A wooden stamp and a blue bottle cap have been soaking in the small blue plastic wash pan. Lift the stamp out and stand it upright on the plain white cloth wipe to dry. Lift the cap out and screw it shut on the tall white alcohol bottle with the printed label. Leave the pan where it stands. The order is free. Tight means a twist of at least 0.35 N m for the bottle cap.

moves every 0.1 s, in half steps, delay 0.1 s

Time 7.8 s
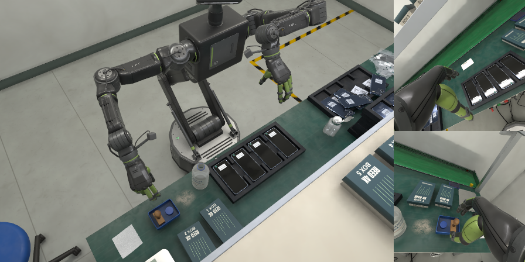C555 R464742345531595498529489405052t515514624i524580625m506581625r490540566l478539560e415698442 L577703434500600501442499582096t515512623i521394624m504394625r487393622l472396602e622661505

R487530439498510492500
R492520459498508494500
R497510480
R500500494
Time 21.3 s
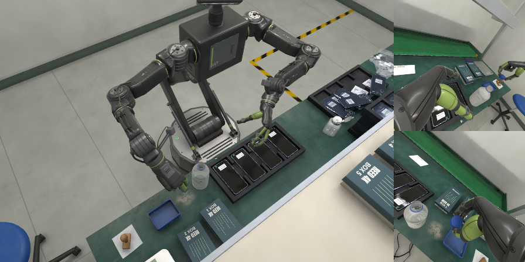C555 R489733352509599510578500437025t514525624i524566626m506564625r490543556l478542551e430704425 L551729400419549467460495591096t515510624i521400626m504396625r487395622l472397603e631709497

R566508572502458500500t503522494 L453556449471506552500
R555508559502466500500 L451552453475506547500
R542504544502476500500t503519495i498489497m500492497 L444552457484502529500
R526502530500486500500t502517496i498491498m500493498 L440550459
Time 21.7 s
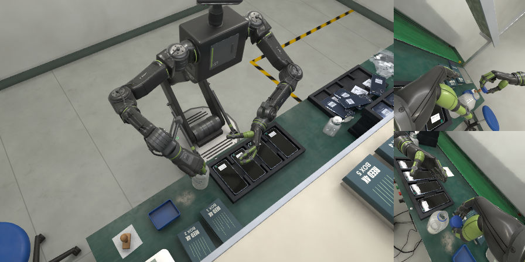C555 R502734366505599513593500463025t515525624i524566625m506564625r490543556l478542551e431705424 L540740388407511466465499594096t515510624i521400626m504396625r487395622l472397603e618736493

R513500517500492500500t502516496m500494498 L440544464
L445538475
L459528484500500500500
L475518491
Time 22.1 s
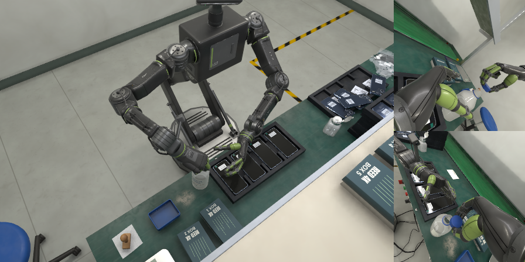C555 R505734368504599513595500468026t515525624i524567626m506565625r490543556l478542551e432706423 L527749381407509466465500594096t515510624i521400626m504396625r487395622l472397603e602743487

L488506495
hold
hold
L500498504
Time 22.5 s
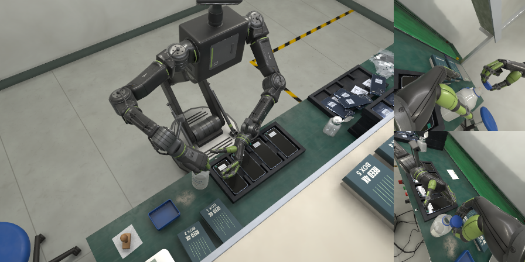C555 R505734368504599513595500468026t515525624i524567626m506565625r490543556l478542551e432706423 L525751380407509466465500594096t515510624i521400626m504396625r487395622l472397603e598743486

hold
hold
hold
hold
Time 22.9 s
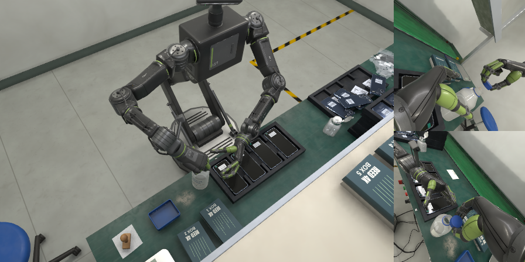C555 R505735368504599513595500468026t515525624i524567626m506565625r490543556l478542551e432706423 L525751380407509465465500594096t515510624i521400626m504396625r487395622l472397603e598743486

hold
L502494504
L502494506
hold
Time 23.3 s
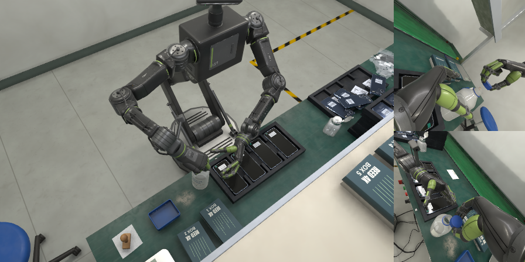C555 R505735368504599513595500468026t515525624i524567626m506565625r490543556l478542551e432706423 L525751380407509465465500594096t515510624i521400626m504396625r487395622l472397603e598743486

hold
hold
R509502513
R517508519
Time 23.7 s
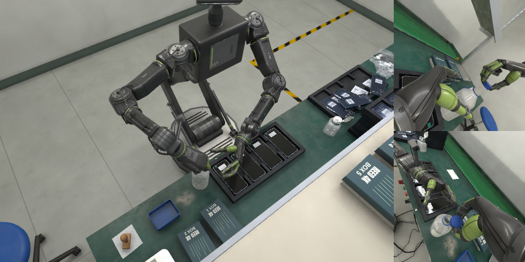C555 R505735368504599513595500468026t515525624i524567626m506565625r490543556l478542551e432706423 L525751380407509465465500594096t515510624i521400626m504396625r487395622l472397603e599744486

R517512521
R513512519
R507516512
R502516506
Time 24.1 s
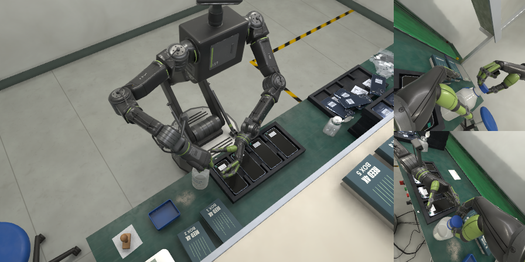C555 R508738372504599513595500468026t515525624i524567626m506565625r490543556l478542551e431706424 L525751380407509465465500594096t515510624i521400626m504396625r487395622l472397603e599744486

R500516502
R500516502i499490497m499493497
Rt501519495i499489497m499492497e496492502
Rt501516496i499491498m500494498
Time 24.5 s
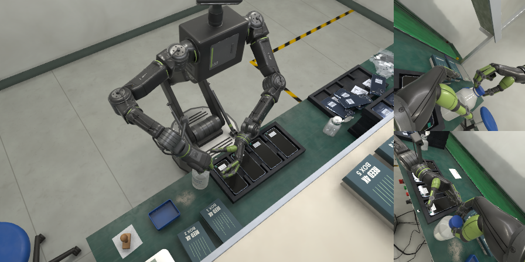C555 R508741372505599513595500468026t515525624i524566626m506564624r490543556l478542551e431707424 L525751380407509465465500594096t515510624i521400626m504396625r487395622l472397603e599744486

Rt502518496i499490498m500493498
Rt502520495i498489497m500492497
R500502504500502500500t502522494i498488497m500491497
R500502504500512500500i498488496 L500496502
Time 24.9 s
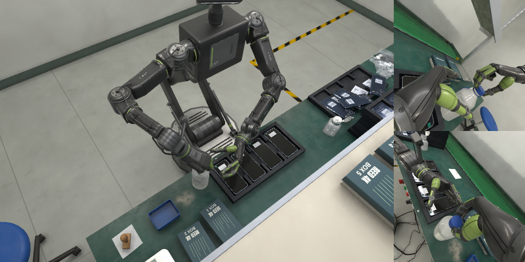C555 R508741372505599513595500467025t515525624i524566626m506564625r490543556l478542551e430705424 L525751380407509465465500594096t515510624i521400626m504396625r487395622l472397603e599743486

R500502504500524500500
R500504506500546502500
R500506506500566502500
R500506508500576500500
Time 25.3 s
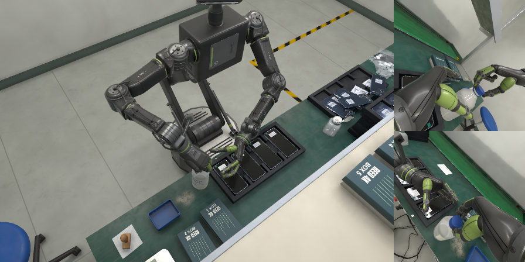C555 R508741372508599511583500444025t514525624i524566625m506565625r490543556l478542551e427705427 L525751380407509465465500594096t515510624i521400626m504396625r487395622l472397603e598743486

R502506508500580500500
R502506508502582500500
R502506506502582500500t505522493
R504506506500580500500
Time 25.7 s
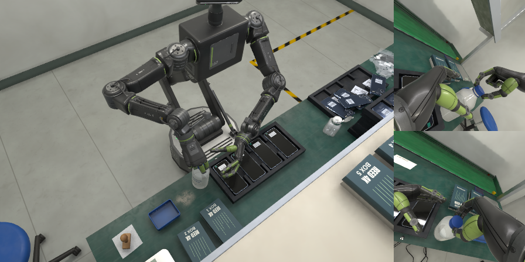C555 R508741373513599505537500407025t513525624i524566625m506565625r490543556l478542551e425704430 L525750381407509465465500594096t515510624i521400626m504396625r487395622l472397603e598743486

R504506506500582502500
R504506504500582502500
R506506502500582502500
R506506502500582502500e571510452
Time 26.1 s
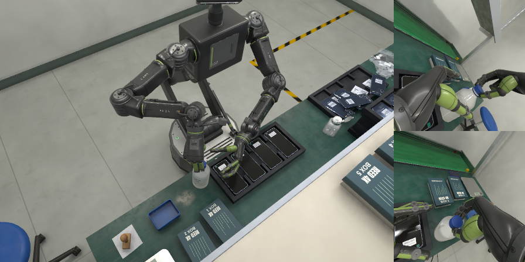C555 R508742373514599496477500403025t514525624i524566625m506564625r490543556l478542551e433706423 L525750381407509465465500594096t515510624i521400626m504396625r487395622l472397603e598743486

R504506502500580502500
R504506502502568502500e564500466
R504506504502558500500e548470475
R502508504502554500500e541440482 Le498500500
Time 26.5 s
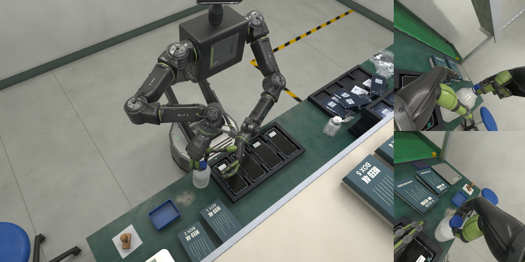C555 R509742373511599490430500429025t514525624i524566625m506564625r490543556l478542551e447707414 L525751380407509465465500594096t515510624i521400626m504396625r487395622l472397603e598743486

R502508502502560502500e551424483
R502508500502568502500t505522494e559428485
R502508500500560502500e551446491
R502508500500540500500e532468496
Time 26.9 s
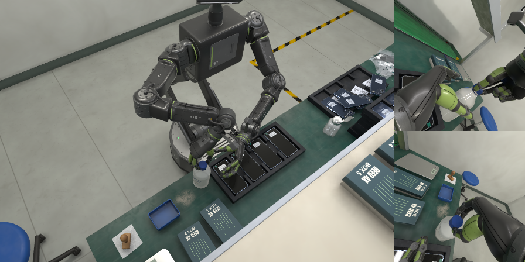C555 R509741373505599486406500467025t515525624i524566625m506564624r490543556l478542551e458693410 L525750381407509465465500594096t515510624i521400626m504396625r487395622l472397603e598743486

R500506502502522500500
hold
hold
hold
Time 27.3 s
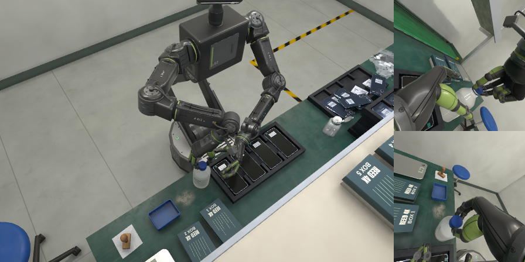C555 R509741373503599486402500480025t516525624i524566625m506564624r490543556l478542551e462688409 L525750380407509465465500594096t515510624i521400626m504396625r487395622l472397603e598743486

R500494500e500490502
R500482500500498500500e502480504
R500468502500488500500t503519495i498490497m499492497e494472508
R500456506500470500500t502517496i499490498m499494498e477474513
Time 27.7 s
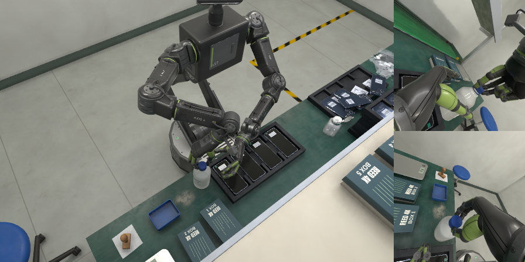C555 R509740373503599487402500478025t517525624i524567625m506564625r490543556l478542551e462686410 L525751380407509465465500594096t515510624i521400626m504396625r487395622l472397603e598743486

R500454508498442500500t502519495i499489497m500493497e451484519
R498460508500418498500t501517496i499490498m500494498e428500526
R497470510500404498500t501518495i498488497m500493497e414512533
R503482512498398500500t501521494m500492496e408526539
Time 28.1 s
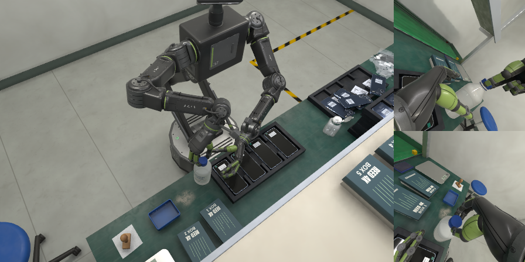C555 R509732374509599490424501435025t517525624i525567626m506564625r490543556l478542551e452683414 L525750380407509465465500594096t515510624i521400626m504396625r487395622l472397603e598743486

R515490515498394500500t501522493i498487496m500491496e418536539
R525494515500394498500e432538538
R531494514500396498500e442534535
R529494512500398498500
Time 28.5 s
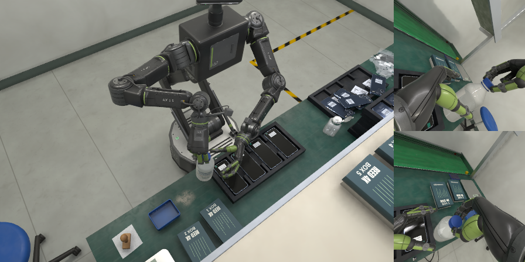C555 R512731376513599500493501400025t515525624i525566626m506564625r490543556l478542551e435689422 L525751380407509465465500594096t515510624i521400626m504396625r487395622l472397603e598743486

R518494505500402498500
R506496500498410498500 Lt500498501i500497499m500501500r500501500l500499500
R500496498500412498500 L494498502t500495501r500502500l500501501
R500494498500412498500 L484498497t500490502i500500501m500502500
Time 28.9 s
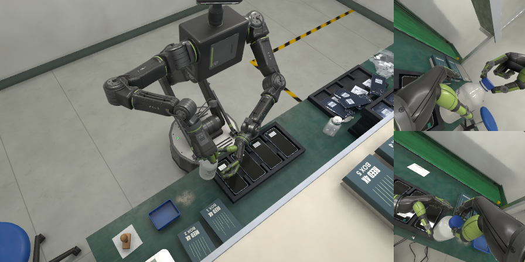C555 R515731377510599508561501421025t515525624i525566626m506564625r490543556l478542551e428695427 L525751380407509465465500594095t515509624i521400626m504396625r487396622l472397603e598743486

R502494498500424496500 L474500493t500501500i500497499
R502494498500446498500 L465502490
R502496502500468498500 L459502488
L459500488
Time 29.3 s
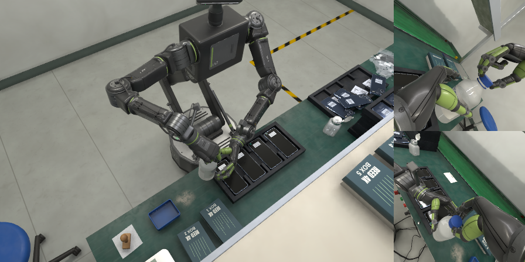C555 R516730376506599513592500460025t515525624i525566626m506564625r490543556l478542551e431695425 L518751378406509466466500594095t515508624i521398625m504398625r488397622l472398604e593743484

R500496504 L463500490
L470500492
L482498495
L492498500
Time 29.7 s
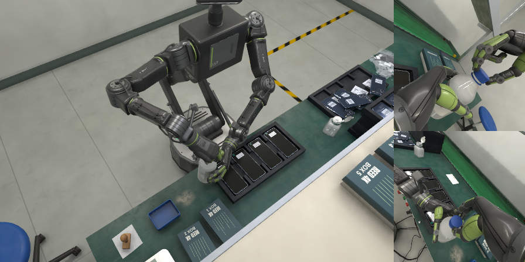C555 R515730377506599513593499462025t514526624i525566626m506564625r490543556l478542551e431695424 L511752375407509466466500594096t515509624i521398625m504398625r488397622l472398604e585742481

hold
Rt504521494 L500496504t500499500
hold
hold
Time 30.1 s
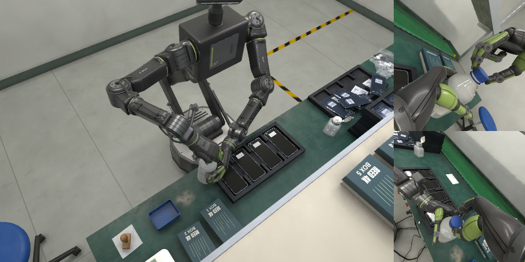C555 R516730377506599513592500462025t514525624i525566626m506564625r490543556l478542551e431695424 L510752375407509465465500594096t515510624i521398625m504398625r488397622l472398604e583742481

Li500506500m500505500r500505500l500502501
hold
Li500505500m500505500r500505500
Li500505500m500505500r500505500
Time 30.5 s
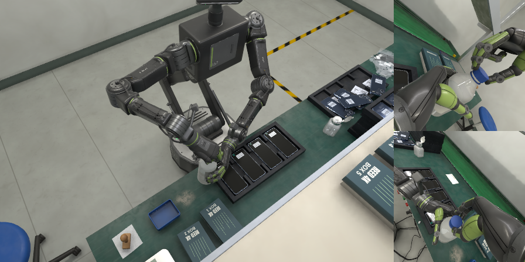C555 R516730377506599513592499462025t515525624i525566626m506564625r490543556l478542551e431695424 L510752375407509465465500594091t515509624i521404625m504402625r488402622l472400604e583742481

Li500505500m500505500r500505500
Li500505500m500505500r500505500
Li500505500m500505500r500505500l500497499
Li500505500m500505500r500505500
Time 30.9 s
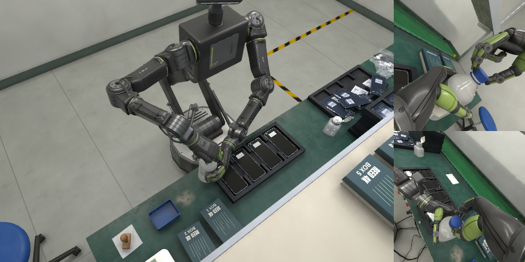C555 R516731377506599513592500462025t515525624i525566626m506564625r490543556l478542551e431695424 L510752375407509465465500594084t515508624i521410625m504408625r488408621l472400605e583742481

Li500505500m500505500r500505500
Li500505500m500505500r500505500
Li500505500m500505500r500505500
Li500505500m500505500r500505500
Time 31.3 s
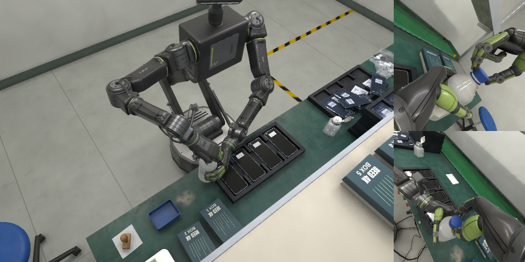C555 R516731377506599513592500462025t515525624i525566626m506564625r490543556l478542551e431695424 L510752375407509465465500594078t515508624i521416625m504415625r488414621l472399604e583742481

Li500505500m500505500r500505500
Li500505500m500505500r500505500
Rt504522494i497487496 Li500505500m500505500r500505500
Li500505500m500505500r500505500
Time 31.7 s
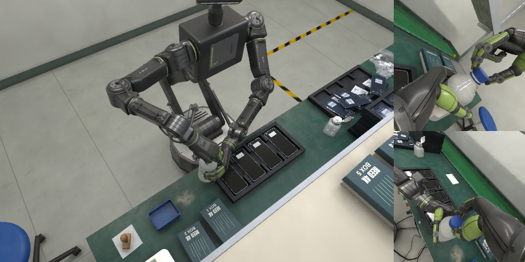C555 R516731377506599513592500462025t515525624i525566626m506564625r490543556l478542551e431695424 L510752375407509465465500594072t515508624i521422625m504421625r488420622l472399604e583742481

Li500505500m500505500r499500500
Li500505500m500505500r500499500
Li500502500m500505500
Lt500497501m499500500l500501500
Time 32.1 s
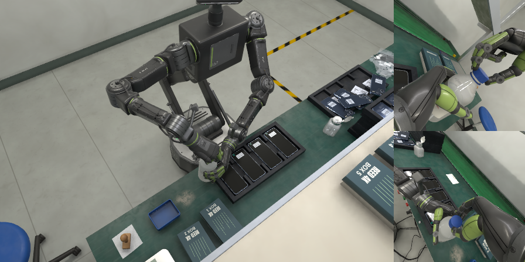C555 R516731377506599513592500462025t516525624i524567626m506564625r490543556l478542551e431695424 L510752375407509465465500594067t515509624i521427626m504427625r487421622l472399604e583742481

Lt500480503i500508498m500503499r500502500
Lt501463502i500516496m500507497r500504499l500502501
Lt502453498i500523493m501512496r500506499l500504502
Lt502460498i499524493m500513496r500507499
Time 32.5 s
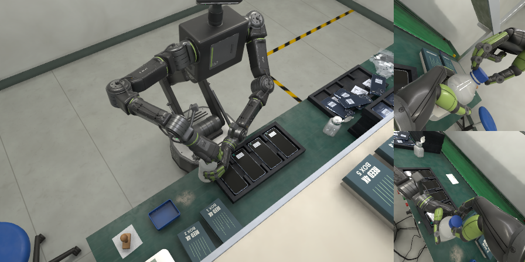C555 R516730377506599513592500462025t516525624i524567626m506564625r490543556l478542551e431695424 L510752375407509465465500594058t515500625i521427625m504426625r488421621l473403606e583742481

Ll500503501
Ll500502501
hold
Ll500506502
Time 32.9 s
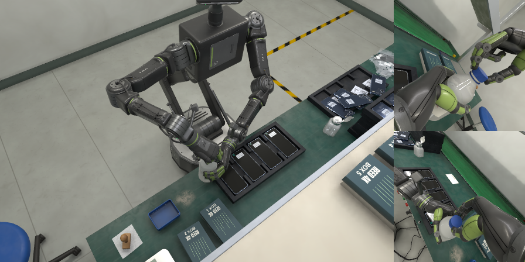C555 R516731376506599513592499462025t516525624i524567626m506564625r490543556l478542551e431695424 L510752375407509465465501594054t515497625i520428625m504427625r487421621l472407608e583742481

R500496506500512502500t502522494 Ll500502501
R500496506500528502500 Ll500504501
R500496508500550500500
R500496508500570500500e481502517
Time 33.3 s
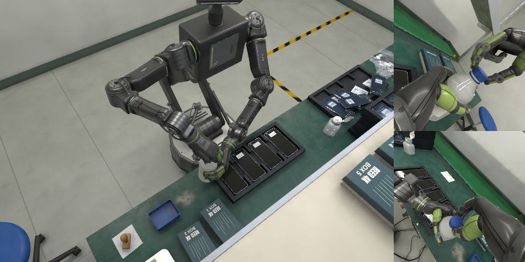C555 R516731377507599512586500449025t514526624i524566626m506565625r490543556l478542551e430695425 L510752375407509465465501594054t515497625i520428625m504427625r487421621l472411609e583742481

R500496508500582500500e489492511 Ll500502500
R500496508500588500500e502490500
R502496508502590500500
R502498508502590500500 Ll500501500
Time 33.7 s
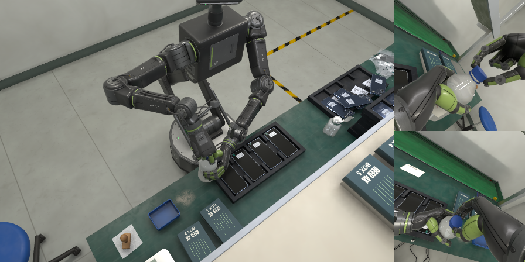C555 R515731377513599505540500408025t514526624i524567626m506565625r490543556l478542551e428694427 L510752375407509465465501594054t515497625i520428625m504427625r487421622l473414609e583742481

R502498508500588502500
R504496506500584502500
R504496506500564502500e550466473 Lt501465498m501513496r501507499l500501500
R502498506500540502500t505517495i498490497m500492497
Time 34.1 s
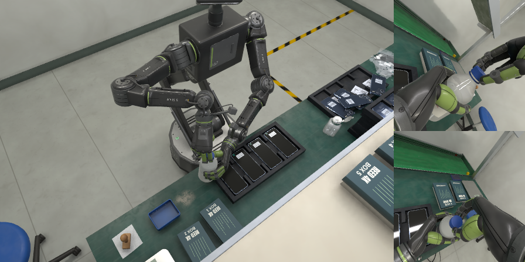C555 R516731377514599497478500402025t513526624i524566626m506565625r490543556l478542551e438688421 L511752375407509465465500594054t515497625i520428625m504427625r487421622l473415609e583742481

R500498506500520500500t502507499i499496499m500497499
R500498504502508500500t500499500i500501500m500501500
R500496504t499497500i500503500m500503500
Rt500496500i500505500m500505500
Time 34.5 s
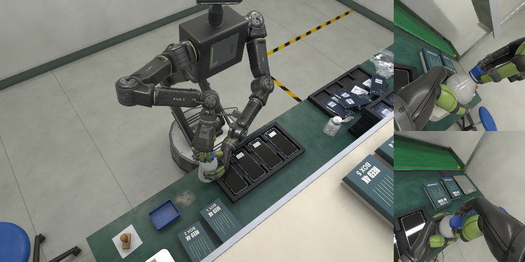C555 R516731377513599495465500406028t514524625i524568626m506566625r490543556l478542551e442685418 L510752375407509465465500594054t515497625i520428625m504427625r487421622l473416609e583742481

Rt501489499i500512499m500513500r500498503l501498502
Rt501492499i500510499r500498506l500498506
Rt501495500i500505500m500507500r500498506l500499504
Rm500501500r500500502l500499502
